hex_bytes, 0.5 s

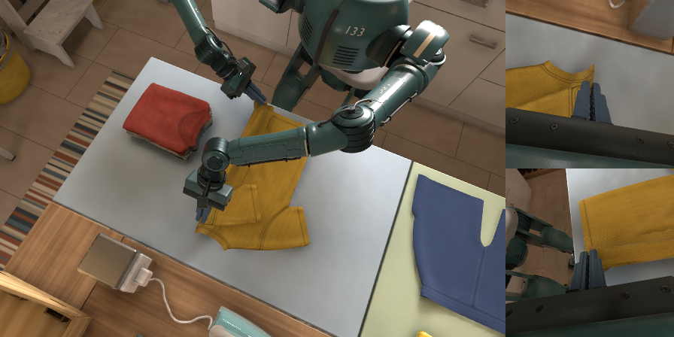R 46 907 582, 69 65 -31, -41 0 -91, 2. L -110 912 228, -23 85 -48, -91 -1 42, 4. Base. Camera 978, 2 93 37, 100 -2 0

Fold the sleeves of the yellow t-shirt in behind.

6A27FE7C77FB8077FBFFE7868FA8BB800800800F90800800800
